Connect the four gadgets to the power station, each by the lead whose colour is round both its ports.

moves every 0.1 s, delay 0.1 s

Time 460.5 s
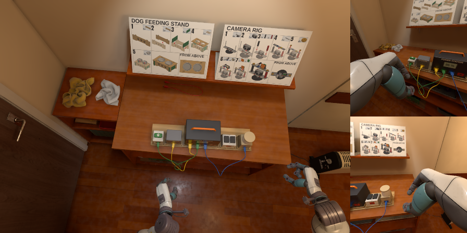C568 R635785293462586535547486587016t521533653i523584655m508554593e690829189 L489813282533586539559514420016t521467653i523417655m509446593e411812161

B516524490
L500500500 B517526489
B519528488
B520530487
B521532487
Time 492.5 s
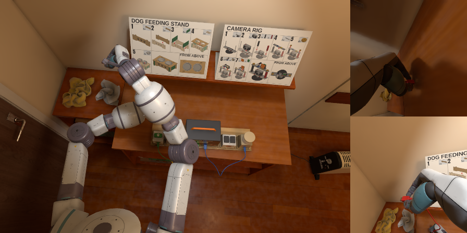C568 R417726415432572515520499598003t521541652i524573655m509556579e506764315 L434848414441580487521500402000t521456652i524427654m509446588e369794345

L499499500i501510497m500500496
L499496499m500500496
L500493498500502500500
L500490495499505500500t502490497m500500496
R500500499 L498487491499508500500e485490500
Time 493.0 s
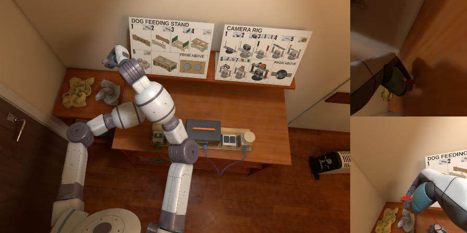C568 R417726415432572515520499598003t521541652i524573655m509556579e506764315 L434847413441580488521500402000t521456652i524427654m509446582e368793345

L497484486499511499500e477488499
L496481481499514499500m500499499e471487497
L495479477498517500500
L494476475498518500500
L495474473497518500500
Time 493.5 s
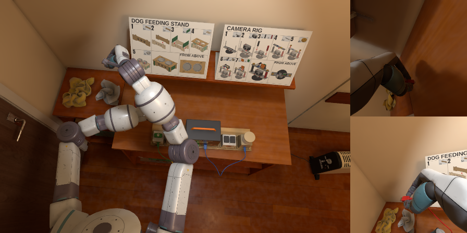C568 R417726415432572515520499598003t521541652i524573655m509556579e506764314 L433839406440580499499498400000t521456652i524427654m509445579e356788344

L495472473497518500500
L495470473497518501500e470482493
Rt504523492 L494468473497518501500e471481492
L495468473497518501500e471482491
L496468474497518500500e473484490
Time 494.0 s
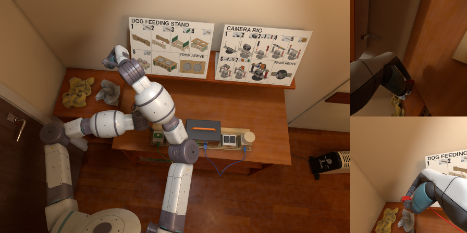C568 R417726415432572515520499598003t521541652i524573655m509556579e506764315 L430824393441579516467495406000t521456652i524427654m509445579e340780340

L498470473497518501500e474485490
L499469473498519501500e478485490
R502501500 L502469473498519501500e480485491
R504501500501500500500 L503469475497518501500
R508501500502499499500 L505469479496518500500
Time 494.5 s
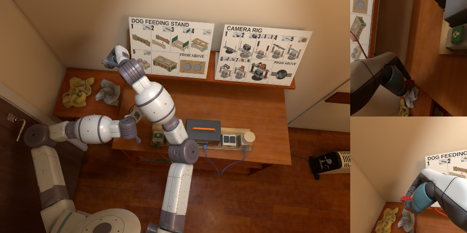C568 R417726415432572515520499598003t522541652i524573655m509556579e506764315 L429809380448579532438491422000t521456652i524427654m509445579e328773335

R512503499502498499500 L506469484495518499500
R517505498503497499500 L507468489493517498500
R521506498504497499500 L508468494491517497500e490487494
R525506498505497498500 L509468497489517496500
R527507498505496498500 L509467499487517495500
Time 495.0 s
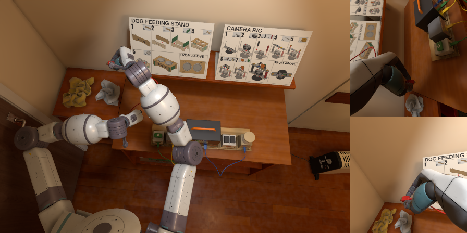C568 R425728414433572517516493598003t522541652i524573655m509556579e514770313 L434792373462584539415486449000t521456652i524427654m509445579e321765332

R527507498505495498500 L509467501485516495500
R528508498505495498500 L509467502484516496500
R528508498505496498500 L510468501484516497500
R528508497505496499500 L511469501485516498500
R529508497505496499500e523513491 L511469501485515500500e524488510
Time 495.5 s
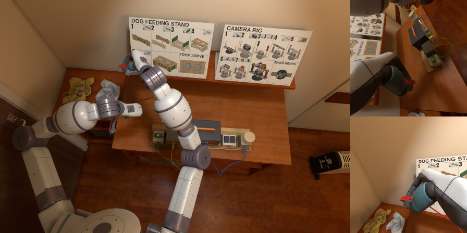C568 R439732413434573519509483598003t522541652i524573655m509556579e524778309 L439776371478594525404483479000t521456652i524427654m509445579e325762334

R529508497505496499500 L511469501485514501500e528487512
R529507498506496498500 L511470501485512502500e530487512
R528508497506496499500 L511472501485510502500e533486512
R527508497506496499500 L511475501485506503500t503490497
R528508498505496499500 L511476501485502503500
